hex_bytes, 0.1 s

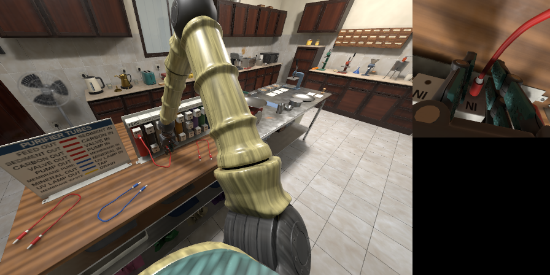R -250 601 682, -17 96 21, -79 0 -62, 26. Base. Head -54 36. Camera 675, 0 59 80, 100 0 0

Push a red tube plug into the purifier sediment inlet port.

7FF809808800800800FF5800800800800800
